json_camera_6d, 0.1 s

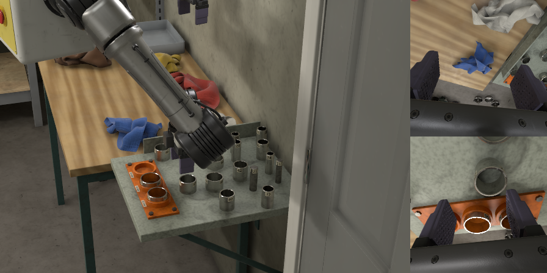R -62 67 1836, -1 87 50, 33 47 -82, 66. L -39 -377 2117, -1 87 50, 51 43 -74, 94. Camera 1057, 1 -87 -50
{"right": {"position": [-0.062, 0.067, 1.836], "rotation": [0.944, -0.154, 0.291, 0.329, 0.474, -0.817], "gripper": 0.066}, "left": {"position": [-0.039, -0.377, 2.117], "rotation": [0.857, -0.251, 0.450, 0.515, 0.431, -0.741], "gripper": 0.094}}

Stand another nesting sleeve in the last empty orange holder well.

{"right": {"position": [-0.027, 0.049, 1.875], "rotation": [0.944, -0.155, 0.290, 0.329, 0.475, -0.816], "gripper": 0.066}, "left": {"position": [-0.039, -0.377, 2.117], "rotation": [0.857, -0.251, 0.450, 0.515, 0.431, -0.741], "gripper": 0.094}}
